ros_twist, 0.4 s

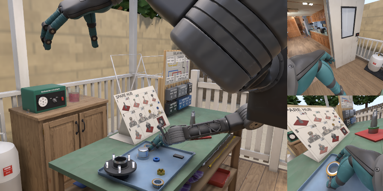R 630 -28 888, 61 40 -68, 54 -84 0, 48, tips 15 4 125, 15 90 125, 6 43 74, -10 40 66. L 336 520 1423, 48 -5 -88, -18 -98 -5, 96, tips 15 12 123, 21 -106 124, 4 -106 125, -13 -107 122. Base. Camera -222 785 1421, 73 -65 -21, -67 -75 2

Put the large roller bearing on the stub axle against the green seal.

right_twist: {linear: {x: 0.000, y: 0.000, z: 0.000}, angular: {x: 0.00, y: 0.00, z: 0.00}}
right_gripper: {position: 0.020}
right_thumb: {thumb_x: 0.000, thumb_y: 0.027, thumb_z: 0.000}
right_index: {index_x: 0.000, index_y: -0.035, index_z: 0.000}
right_middle: {middle_x: 0.000, middle_y: 0.000, middle_z: 0.000}
right_ring: {ring_x: 0.000, ring_y: 0.000, ring_z: 0.000}
left_twist: {linear: {x: 0.000, y: 0.000, z: 0.000}, angular: {x: 0.00, y: 0.00, z: 0.00}}
left_gripper: {position: 0.096}
left_thumb: {thumb_x: 0.000, thumb_y: 0.000, thumb_z: 0.000}
left_index: {index_x: 0.000, index_y: 0.000, index_z: 0.000}
left_middle: {middle_x: 0.000, middle_y: 0.000, middle_z: 0.000}
left_ring: {ring_x: 0.000, ring_y: 0.000, ring_z: 0.000}
cmd_vel: {linear: {x: 0.000, y: 0.000}, angular: {z: 0.000}}
